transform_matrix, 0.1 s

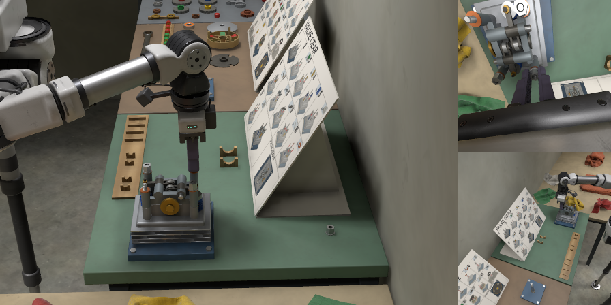R 592 -223 143, 0 0 -100, -6 100 0, 13. Base. Camera 647 -1443 890, 1 86 -51, 100 -2 -1
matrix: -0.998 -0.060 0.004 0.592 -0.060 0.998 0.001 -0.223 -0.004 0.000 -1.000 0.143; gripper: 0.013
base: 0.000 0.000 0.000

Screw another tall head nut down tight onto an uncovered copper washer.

matrix: -0.998 -0.061 0.004 0.592 -0.061 0.998 0.002 -0.223 -0.005 0.002 -1.000 0.141; gripper: 0.000
